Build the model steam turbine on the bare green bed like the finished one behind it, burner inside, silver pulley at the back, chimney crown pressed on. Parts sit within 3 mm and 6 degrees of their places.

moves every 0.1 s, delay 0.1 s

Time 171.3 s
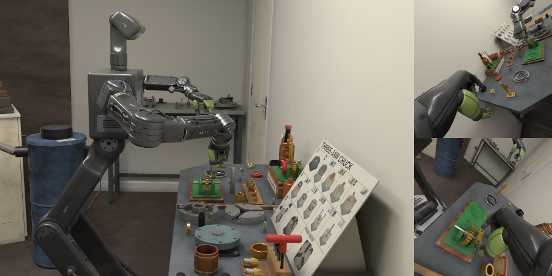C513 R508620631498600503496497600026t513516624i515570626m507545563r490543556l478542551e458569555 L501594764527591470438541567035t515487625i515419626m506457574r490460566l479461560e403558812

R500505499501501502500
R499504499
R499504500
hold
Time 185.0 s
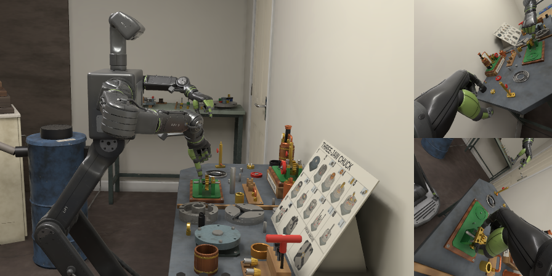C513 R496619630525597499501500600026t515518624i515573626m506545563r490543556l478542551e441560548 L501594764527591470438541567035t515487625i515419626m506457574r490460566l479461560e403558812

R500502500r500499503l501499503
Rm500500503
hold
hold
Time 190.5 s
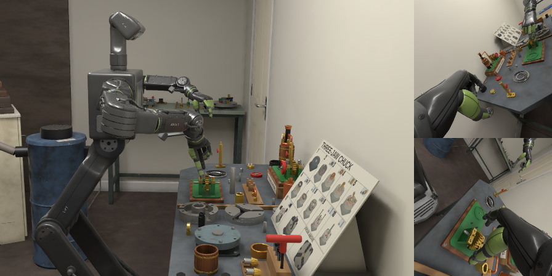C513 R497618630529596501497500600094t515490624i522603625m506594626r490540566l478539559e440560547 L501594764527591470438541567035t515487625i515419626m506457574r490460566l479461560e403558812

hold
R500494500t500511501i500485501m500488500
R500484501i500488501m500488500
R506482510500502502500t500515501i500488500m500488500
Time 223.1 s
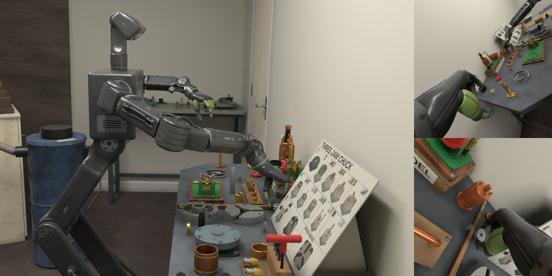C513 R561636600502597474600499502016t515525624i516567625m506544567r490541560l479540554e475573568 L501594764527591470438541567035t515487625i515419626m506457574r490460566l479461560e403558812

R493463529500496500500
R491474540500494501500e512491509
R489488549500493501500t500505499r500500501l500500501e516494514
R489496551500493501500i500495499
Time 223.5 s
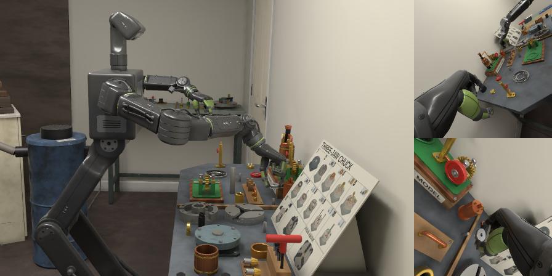C513 R558621612503597475600499507016t515525624i516567625m506544568r490541560l479540554e477569569 L501594764527591470438541567035t515487625i515419626m506457574r490460566l479461560e402558812

R489501552500493501500
R488502551500493500500
R488502550500493500500
R488501551500493501500
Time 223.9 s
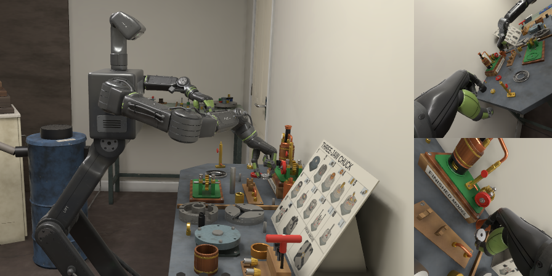C513 R554621634505597475598500517016t515525624i515567625m506544568r490541560l478540555e484570577 L501594764527591470438541567035t515487625i515419626m506457574r490460566l479461560e403558812

R489501551500493501500e519502530
R489502551500494500500e518501531
R489501550500494500500
R488501550501493500500
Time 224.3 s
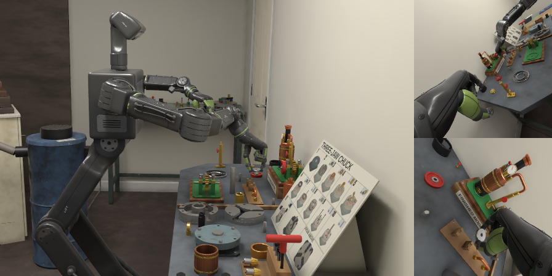C513 R548622656507597475596501527016t515525624i515567625m506544568r490541560l478540555e492571590 L501594764527591470438541567035t515487625i515419626m506457574r490460566l479461560e402558812

R488501550501493500500
R488502551500493500500
R489501550500493501500e511501542
R489501550500493501500e509498542
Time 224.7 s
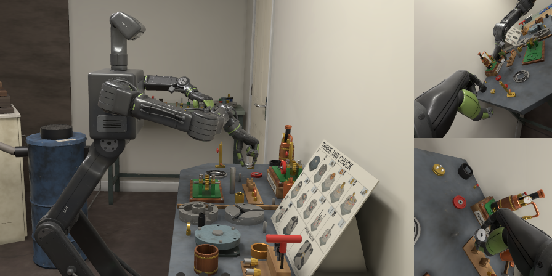C513 R543623679509597476593501537016t515525624i515567625m506544568r490541560l478540555e497574606 L501594764527591470438541567035t515487625i515419626m506457574r490460566l479461560e402558812

R489501551501493500500
R489503549501493500500
R490510542500494500500
R492518533500495500500
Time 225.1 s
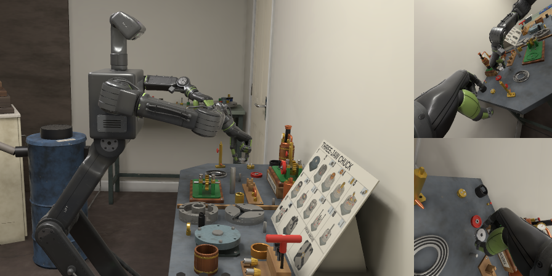C513 R538624701510597477589502546016t515525624i515567625m506544568r490541560l478540555e499575623 L501594764527591470438541567035t515487625i515419626m506457574r490460566l479461560e402558812

R495523519
R498523506
R499519499r500500499e497508502
R499512498e499503502
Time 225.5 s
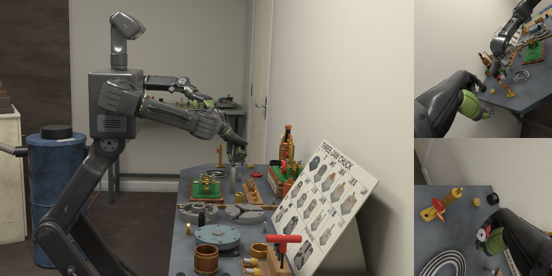C513 R536634710510597477587503550016t515525624i515567625m506544568r490541560l478540555e498580632 L501594764527591470438541567035t515487625i515419626m506457574r490460566l479461560e403558812

R499505499
hold
hold
hold
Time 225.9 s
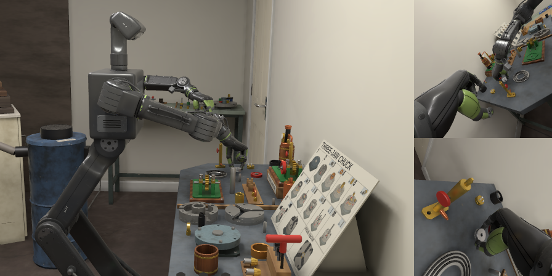C513 R536637710511597477587502550016t515525624i515567625m506544568r490541560l478540555e497581632 L501594764527591470438541567035t515487625i515419626m506457574r490460566l479461560e403558812

hold
hold
hold
R499498498
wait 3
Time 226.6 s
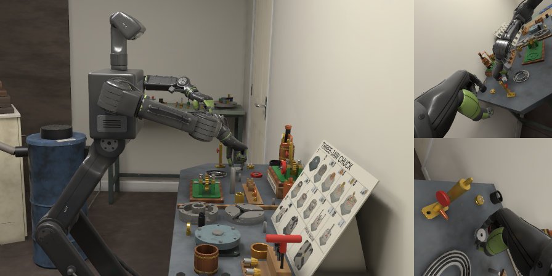C513 R536637710511597477587502550016t515525624i515567625m506544568r490541560l478540555e497581632 L501594764527591470438541567035t515487625i515419626m506457574r490460566l479461560e403558812

R499503499501500501500
R499506498501500503500
R500507498
R500505499
hold
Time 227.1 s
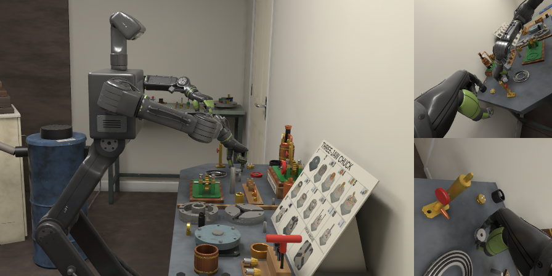C513 R536639710508597478587504550016t515525624i515567625m506544568r490541560l478540555e497582632 L501594764527591470438541567035t515487625i515419626m506457574r490460566l479461560e403558812

R498500499
hold
hold
Rt500503499i500496499
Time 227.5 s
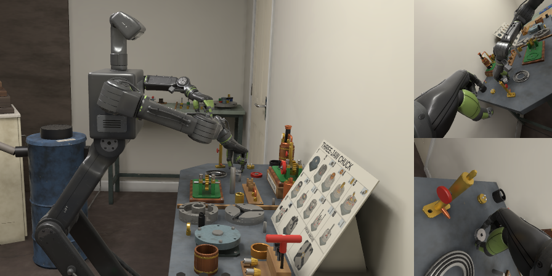C513 R536640710508597478587504550016t515525624i515567625m506544568r490541560l478540555e497582632 L501594764527591470438541567035t515487625i515419626m506457574r490460566l479461560e403558812

R499499499t500501500i500499500
Rt500499500i500501500
R500497499t500497500i500503500
R500492499t500495500i500506500
R499486499t500494500i500507500m500500502r500500502l500500502
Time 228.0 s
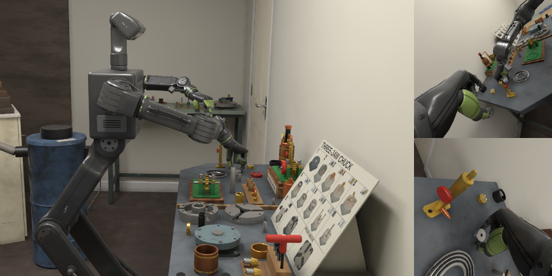C513 R536640710508597478587504550018t514524624i515569625m506544568r490541560l478540555e497582632 L501594764527591470438541567035t515487625i515419626m506457574r490460566l479461560e403558812

R499484499t500496500i500505500m500499504r500498503
R499485499i500502500m500499505r500498503
R499488499m500500504r500499503l500500502
R499492499t501500500m500500503
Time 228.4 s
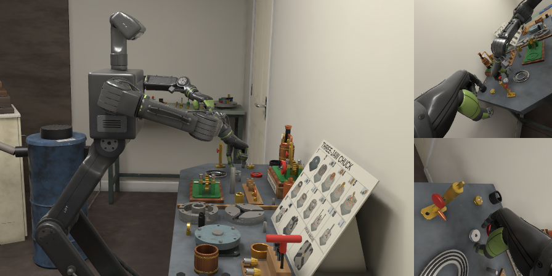C513 R536635710508597478587504550026t514519624i515575625m506543571r490539563l478540557e498580631 L501594764527591470438541567035t515487625i515419626m506457574r490460566l479461560e403558812

hold
R499498499r500501502
Rl501499501
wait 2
R499492499499498499500t500498500i500502500
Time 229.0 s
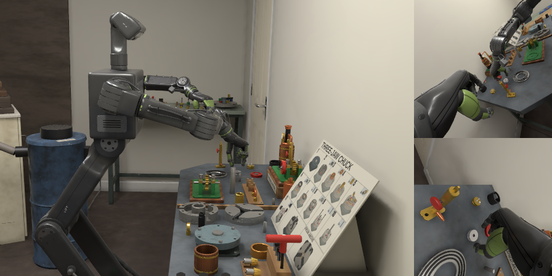C513 R536633710508597478587504550026t515518624i515575625m506543574r490540566l479540559e498579631 L501594764527591470438541567035t515487625i515419626m506457574r490460566l479461560e403558812

R498486499498494497500l500500501
R497489500495486494500
R496498500493480491500e503490495
R496502499491476490500e503490493
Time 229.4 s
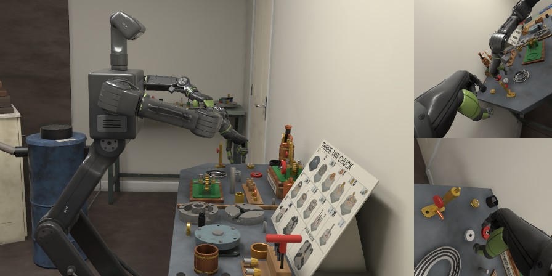C513 R536629710515596476581502558028t515517624i515577625m506543574r490540566l479539560e499577630 L501594764527591470438541567035t515487625i515419626m506457574r490460566l479461560e403558812

R496502498491475489500
R495503498492474488500
R496503498493474487500
R496503497494475487500
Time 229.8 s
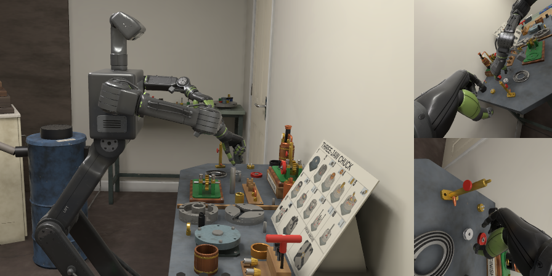C513 R536630710540588474555500584029t515517624i515577625m506543574r490540566l478539560e500573625 L501594764527591470438541567035t515487625i515419626m506457574r490460566l479461560e403558812

R496503497496475487500
R496503497497477487500e499497482
R496502497498479488500
R497501498498483491500
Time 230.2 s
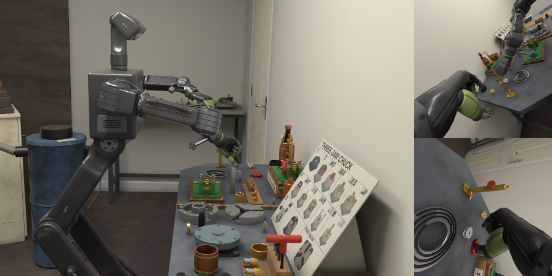C513 R535631710565575488521498598029t515517624i515577625m506543574r490540566l478539560e500572618 L501594764527591470438541567035t515487625i515419626m506457574r490460566l479461560e403558812

R498502497499487493500
R498503498500491495500
R499505498500495497500
hold
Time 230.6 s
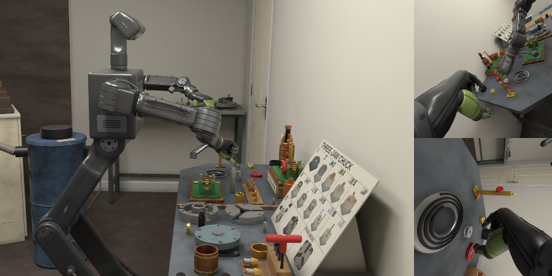C513 R535632709574567501500499600029t515517624i515577625m506543574r490540566l478539560e499573613 L501594764527591470438541567035t515487625i515419626m506457574r490460566l479461560e403558812

hold
hold
hold
hold
R498505499
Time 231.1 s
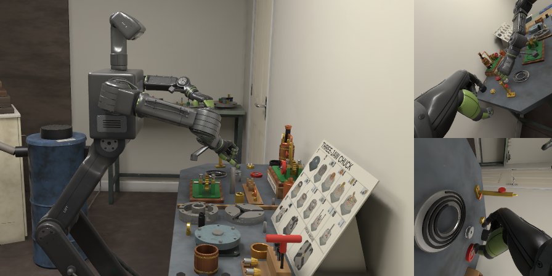C513 R535633710575566502498499600029t515517624i515577625m506543574r490540566l478539560e499574612 L501594764527591470438541567035t515487625i515419626m506457574r490460566l479461560e403558812

R498512499500500501500
R498515500
R499512500
R499509499
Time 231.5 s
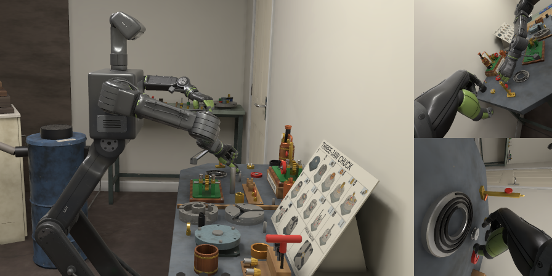C513 R535638710574567502499499600029t515517624i515577625m506543574r490540566l478539560e498577613 L501594764527591470438541567035t515487625i515419626m506457574r490460566l479461560e403558812

R499505499
R499502499
hold
hold
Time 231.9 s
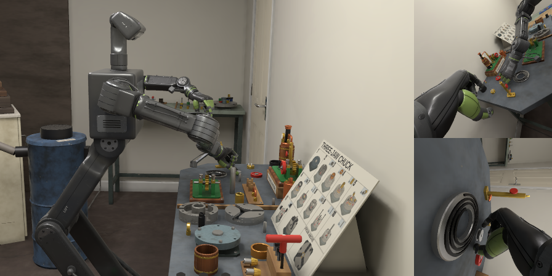C513 R535641710574567502499499600029t515517624i515577625m506543574r490540566l478539560e497579613 L501594764527591470438541567035t515487625i515419626m506457574r490460566l479461560e403558812

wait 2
Rt500505500i500495500
hold
Rt500505500i500495500
Rt500504500i500495500
Rt500504500i500495500
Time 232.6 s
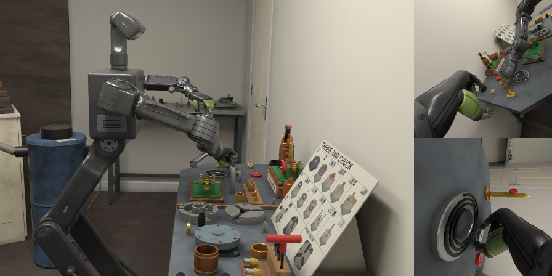C513 R535641710574567502499499600021t515522624i515572625m506543574r490540566l478539560e497579613 L501594764527591470438541567035t515487625i515419626m506457574r490460566l479461560e403558812

Ri500495500
Rt500504500i500495500
Rt500501500i500499500
Rt500503499i500496499l500500499
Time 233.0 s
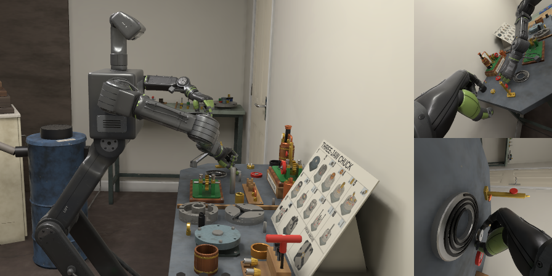C513 R535641710574567502499499600017t515524624i515568626m506543574r490540566l478539560e497579613 L501594764527591470438541567035t515487625i515419626m506457574r490460566l479461560e403558812

Rt500508498i501492498m500500497r500500497l500500497
Rt500510498i501490498l501500497
Rt501510498i501490498m500500497r500500497
Rm500500497r500500497l501501498
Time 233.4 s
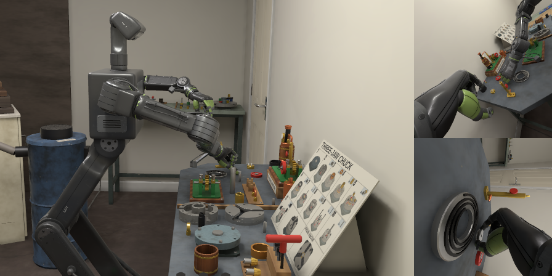C513 R535641710574567502499499600015t515525624i515567625m506543572r490540564l479539557e497579613 L501594764527591470438541567035t515487625i515419626m506457574r490460566l479461560e403558812

Rm500500497l501500498
Rt501510498m500500497r500500497l500500498
Rm500500497r500500497l500500498
hold
R499493498m500500497r500501497l500501498
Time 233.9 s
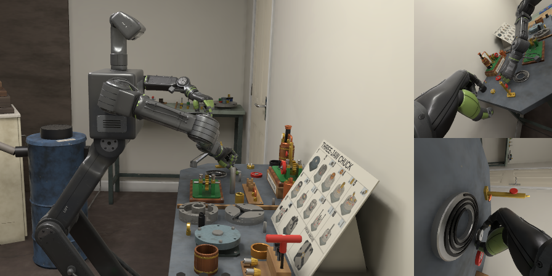C513 R535641710574567502499499600015t515525624i515567625m506544568r490540560l479540555e497579613 L501594764527591470438541567035t515487625i515419626m506457574r490460566l479461560e403558812

R499482497499500501500e505481499
R498474487499500507500m500500497l500501498e507465492
R495470473500500515500e504452477
R493472461500500521500m500501498r500501499e499444469
